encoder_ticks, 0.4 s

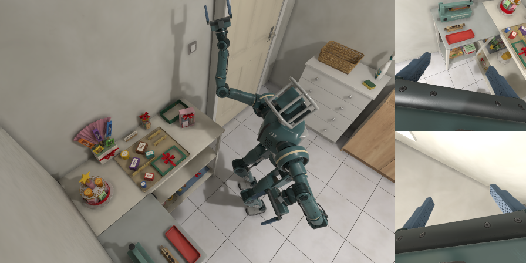R joints 101 16 11 78 -22 -17 -61, 385 -473 887, 20 -39 90, 97 -4 -23, 110. L joints -15 80 72 116 -92 101 18, 354 481 406, 74 3 -67, 5 -100 0, 110. Torso joints 356. Base. Camera 723 795 1494, -12 -59 -80, -99 17 2
3201,2232,2169,2936,1795,1856,1355,110,1880,2959,2871,3362,1002,3198,2252,110,356,0,0,2048

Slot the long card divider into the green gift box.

2996,2460,2074,3178,2015,1888,1407,110,1880,2959,2872,3363,1001,3199,2253,110,356,0,0,2048
